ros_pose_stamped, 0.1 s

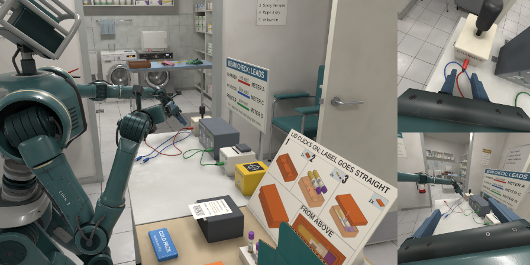R 370 -91 337, 37 92 -7, 89 -34 31, 110. L 624 548 82, 58 8 -81, 15 -99 1, 33. Base. Camera 221 -1064 611, 27 90 -33, 96 -29 -1
right_pose: {position: {x: 0.3699, y: -0.0912, z: 0.3371}, orientation: {x: -0.534, y: -0.500, z: -0.619, w: 0.286}}
right_gripper: {position: 0.1100}
left_pose: {position: {x: 0.6239, y: 0.5480, z: 0.0818}, orientation: {x: -0.948, y: -0.073, z: -0.308, w: 0.019}}
left_gripper: {position: 0.0335}
base: {forward: 0.0000, left: 0.0000, turn_left: 0.000}

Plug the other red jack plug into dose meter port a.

right_pose: {position: {x: 0.3701, y: -0.0913, z: 0.3371}, orientation: {x: -0.534, y: -0.500, z: -0.619, w: 0.286}}
left_pose: {position: {x: 0.5939, y: 0.5406, z: 0.0928}, orientation: {x: -0.933, y: -0.192, z: -0.299, w: 0.057}}
base: {forward: 0.0000, left: -0.0001, turn_left: 0.000}
